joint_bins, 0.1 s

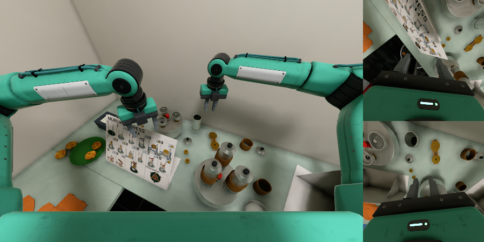R joints 101 35 -98 99 99 -87 64, 588 -134 324, 0 0 -100, 0 -100 0, 27. L joints 98 42 -84 128 102 -95 113, 418 142 364, 0 -1 -100, 43 -90 1, 71. Torso joints 710. Base. Head 0 47. Camera 134 8 720, 68 0 -73, 0 -100 1

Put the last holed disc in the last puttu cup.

128 128 128 129 128 128 129 63 128 128 128 129 128 128 128 166 128 130 113 120 128 128
